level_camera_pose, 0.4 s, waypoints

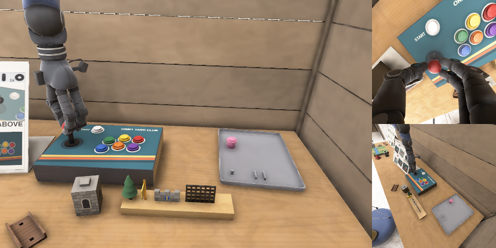R -312 323 596, 0 100 0, 79 1 -62, 22, tips 0 -24 176, 15 21 177, -15 21 177. Base. Camera 443, 1 47 88, 100 -3 0
R422581399500600500579501438022t500500500i500500500m500500500 B500500500

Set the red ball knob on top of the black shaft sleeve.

R423581399500600500508500400007t500512496i500493498m500492498
